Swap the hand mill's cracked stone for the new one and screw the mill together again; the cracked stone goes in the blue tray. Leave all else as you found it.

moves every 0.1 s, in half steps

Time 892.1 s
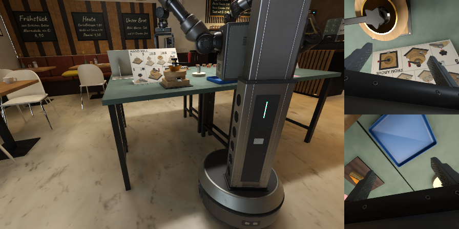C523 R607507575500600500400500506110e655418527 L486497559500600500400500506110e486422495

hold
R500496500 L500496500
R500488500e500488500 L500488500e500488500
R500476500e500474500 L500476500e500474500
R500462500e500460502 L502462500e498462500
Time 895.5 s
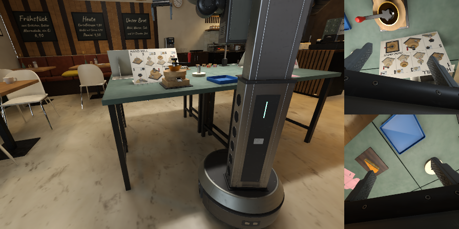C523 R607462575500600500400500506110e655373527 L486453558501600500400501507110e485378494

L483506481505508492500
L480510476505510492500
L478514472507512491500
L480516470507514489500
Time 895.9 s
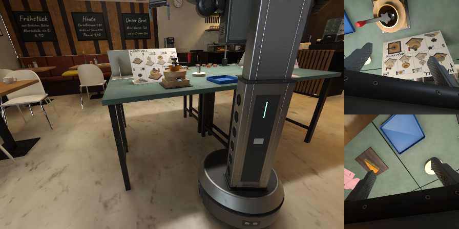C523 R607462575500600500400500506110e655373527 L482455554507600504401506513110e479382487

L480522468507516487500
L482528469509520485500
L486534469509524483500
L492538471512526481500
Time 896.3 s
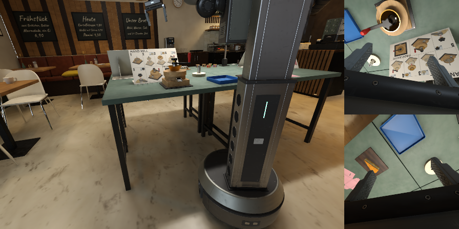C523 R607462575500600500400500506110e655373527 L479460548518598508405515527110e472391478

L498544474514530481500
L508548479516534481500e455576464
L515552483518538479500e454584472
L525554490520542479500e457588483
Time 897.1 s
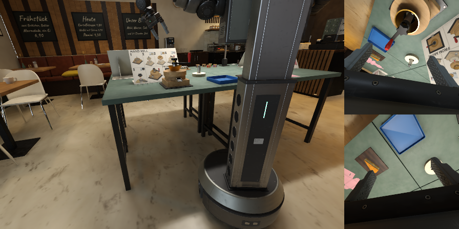C523 R607462575500600500400500506110e655373527 L488480544551585514442522578110e456424470

L573540522533560483500e479588540
L580532524535564485500e484580553
L586524525537568487500e489568563
L588516527539570489500e494558576
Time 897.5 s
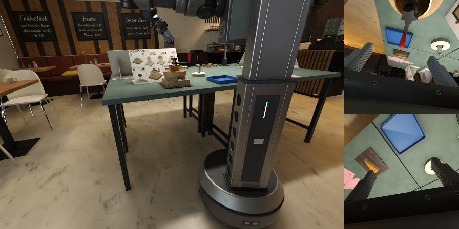C523 R607462575500600500400500506110e655373527 L503487548564576508483504598110e452440480

L590510525541570491500e497550582
L588504525543570493500
L585502521544570498500
L579502518542570501500e515508587
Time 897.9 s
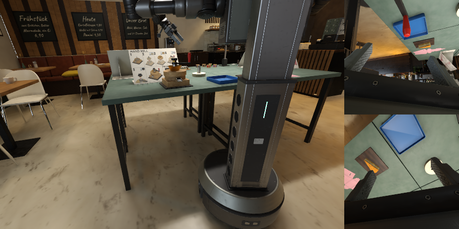C523 R607462575500600500400500506110e655373527 L520489553568573497530476592110e453447496

L571500516542570505500e521492588
L561498513541568509500e522476582
L549498510541566511500e528466572
L541496509539564513500e529454566
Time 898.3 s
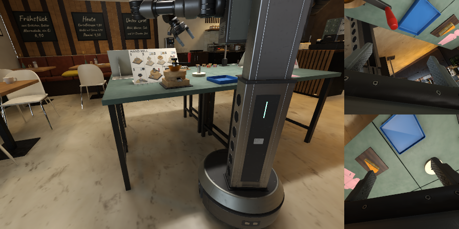C523 R607462575500600500400500506110e655373527 L532489556560579487569457559110e457444513

L531496509537562515500e531448561
L524494506535560517500e532438551
L515492507533558519500e535434545
L507488507528554520500e533432537
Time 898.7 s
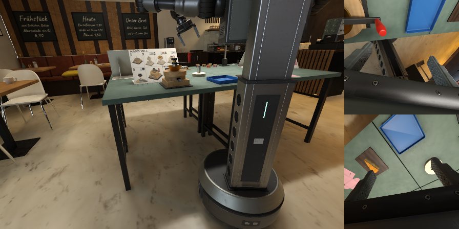C523 R607462575500600500400500506110e655373527 L537488558544588485589457514110e463432524

L500486506526550522500e534432529
L492486505524546522500e533430519
L487484507522544522500e531432513
L483484507518540522500e530434506
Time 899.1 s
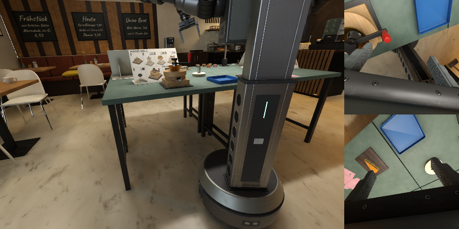C523 R607462575500600500400500506110e655373527 L536485559526596489593472477110e469419528

L481482507517534519500e528438498
L479482506515530519500e525442494
L478482504513528519500e523448492
L478482502511524517500e521454490
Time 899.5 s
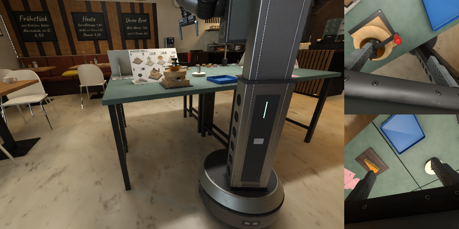C523 R607462575500600500400500506110e655373527 L532482561511599495589488455110e474408528

L482484503509520515500e519462491
L484486503507516513500e517466491
L488490503505512510500e513474493
L490492501504508506500e509482493
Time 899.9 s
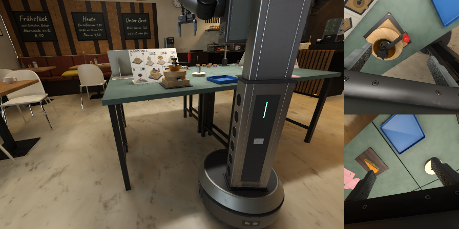C523 R607462575500600500400500506110e655373527 L529479561502600499583498445110e478401526

L494494500502504504500
L496496500
hold
hold
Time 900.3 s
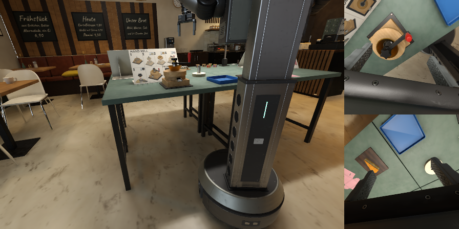C523 R607462575500600500400500506110e655373527 L528478561500600500582500443110e478400525

hold
B500500503
B499500512
B498500523
R496498498 B497500534
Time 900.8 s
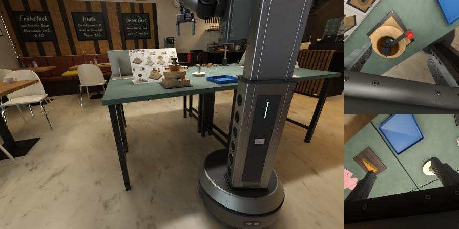C523 R604462575500600500400500502110e653373528 L525478558500600500584500446110e476400520

L496500496 B496500544
B496500553
R498500498 B495500561
B495500568
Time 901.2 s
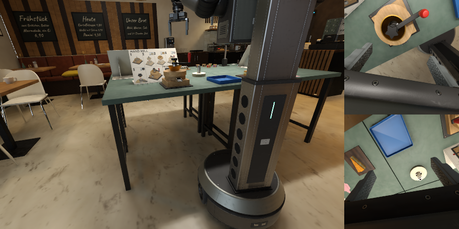C523 R586462570500600500401500487110e642373532 L511478542500600500591500459110e468400497

L500498498 B494500573
B494500577
B493500579
R500498498 L500500498 B493499582
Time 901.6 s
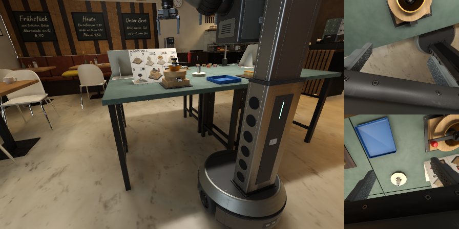C523 R562462559500600500406500465110e626373535 L495478515500600500598500481110e464400462

B493499581
B494500578
B494500574
B494500569
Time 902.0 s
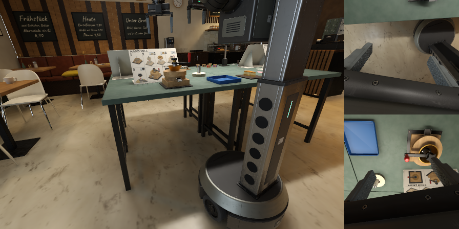C523 R541462542500600500417500445110e608373533 L486478484500600500600500504110e468400425

B495500562
B496500554
R502500502 B496500545
L502500504 B497500535
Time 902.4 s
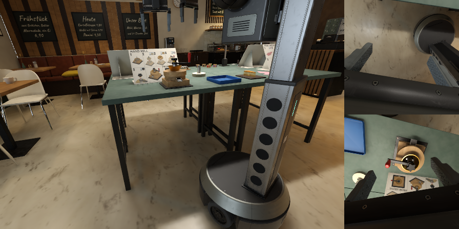C523 R528462528500600500427500432110e596373530 L484478461500600500598500520110e476400400

B498500525
R502500504 B499500513
L500498506
R502500504
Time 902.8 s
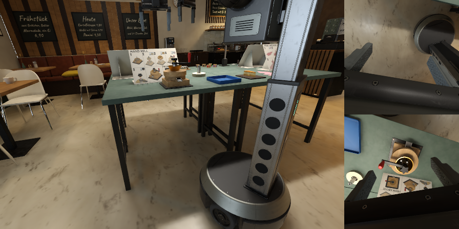C523 R525462523500600500431500428110e593373529 L484478454500600500597500525110e479400393

hold
R502500500
hold
hold
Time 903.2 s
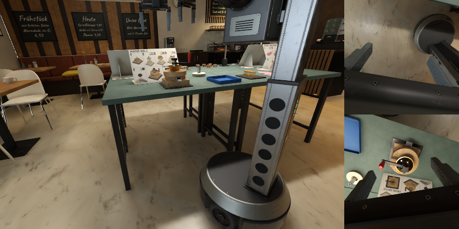C523 R525462524500600500430500428110e593373529 L484478455500600500597500525110e479400394

hold
L502500500
hold
hold
L500500500
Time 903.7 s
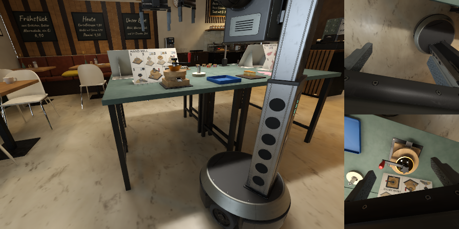C523 R525462524500600500430500428110e593373529 L484478455500600500597500525110e479400394

R507506507500508500460 L503502508500506500460
R522518520500526500460 L508506527500516500460
R541534535500548500460 L514512553500528500460
R558546553500566500460 L518518576500540500460
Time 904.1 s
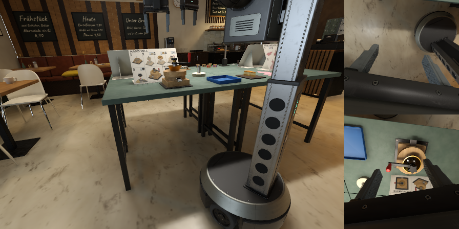C523 R530467528500600500416500445076e595373534 L485480461500600500599500512080e478399399

R567556562500578500460e529516591 L521520592500548500500
R571560564500584500473e532526601 L522522596500552500500
R571560562500586500500 L523524594500552500500
R573560562500586500500 L523524592502554500500
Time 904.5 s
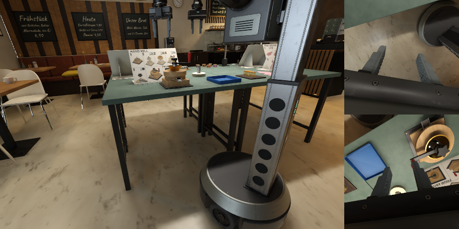C523 R544478541500600500400500499042e600377552 L489485480500600500597500477062e477397419

R573558560500586500500e539536589 L523522592502554500500e512496599
R573558562500584500500e541546592 L523522592502552500500
R571560562500584500500e541550588 L522522596502552500500
R573560564500586498500e547562590 L522522596500554500500
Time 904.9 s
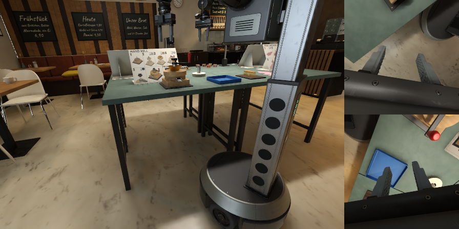C523 R558490553500600500416500554042e608386570 L494489498501600500583500444062e480397439

R571560562500586498500e551564584 L523522594500554500500
R571560562500586500500e558572583 L523524592502552500500
R566554555502578500500e555562567 L523522592502552500500
R555544544502564500500e546550550 L523522594502552500500
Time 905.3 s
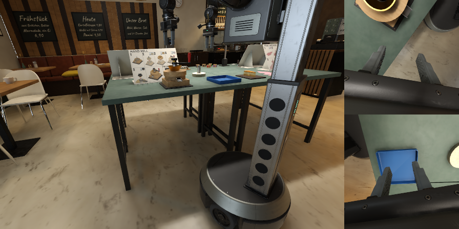C523 R571502565500600500458500591042e619399586 L498494517501600500557499418062e486400457

R536528529500542500500e532536531 L523522594502552502500
R517512513500520500500e517520517 L521524592502552500500
L521524590502554500500
L521522592502554500500
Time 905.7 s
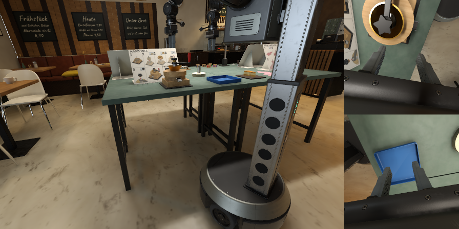C523 R575504568500600500471500596042e624404591 L502498536501600500524500403062e496404474

R498500498 L519520584502548502500
L517516568500538502500
L512510545500526500500
L506504521
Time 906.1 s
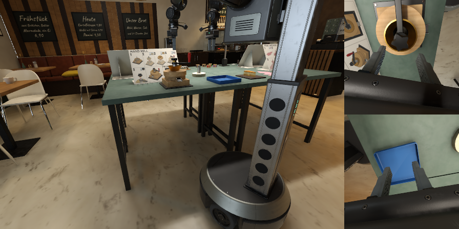C523 R575504568500600500470500595042e623404591 L505501548500600500500500400062e506408487

hold
L498500498
hold
L500502500
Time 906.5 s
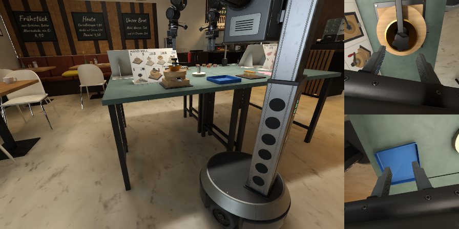C523 R575504568500600500470500595042e623404591 L505501548500600500500500400062e506409487

L500516500
L498534500
L498552500500502500500
L498560500
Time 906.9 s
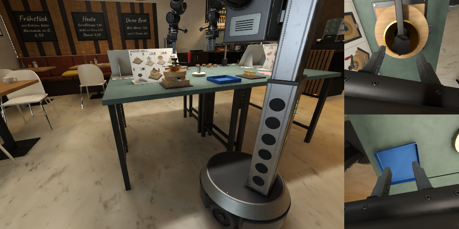C523 R575504568500600500470500595042e623404591 L505509548500600500499500400062e505412488

L500556500
L500546500
L502536500
L500528500
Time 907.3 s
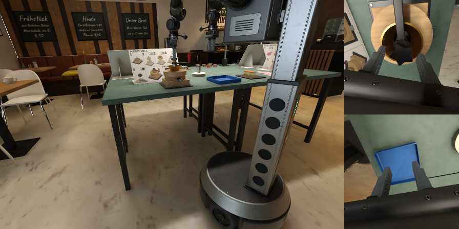C523 R575504568500600500470500595042e623404591 L505517548500600500499500400062e504418490

L500516498
hold
L500500500
L500500500500500500460
L500500500500500500460
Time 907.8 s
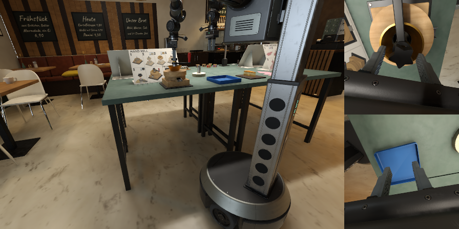C523 R575504568500600500470500595042e623404591 L505519548500600500499500400062e504420491

L500500500500500500460
L500498500500500500460
L500498500500500500490
L500498500502500500490
